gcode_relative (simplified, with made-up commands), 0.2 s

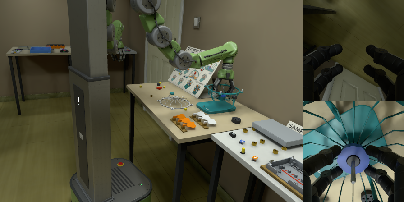R 569 -339 92, 0 0 -100, 75 -66 0, 35, tips 20 -26 146, 18 26 146, -18 25 146, -18 -26 146. L 346 520 155, 0 0 -100, -34 94 0, 35, tips 18 26 147, 18 -25 147, -18 -25 147, -18 25 147. Base. Camera -559 -1101 516, 58 74 -36, 80 -60 5

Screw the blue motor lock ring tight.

T1 G91 G1 X-0.2 Y0.1 Z-0.2 A0.0 B0.1 C17.4 S42.0
T1 M100 (thumb) 0.0 -5.1 0.2
T1 M100 (index) 0.0 4.5 0.1
T1 M100 (middle) 0.0 5.2 0.1
T1 M100 (ring) 0.0 -5.3 0.1
T2 G91 G1 X0.0 Y0.0 Z0.0 A0.0 B0.0 C0.0 S34.9
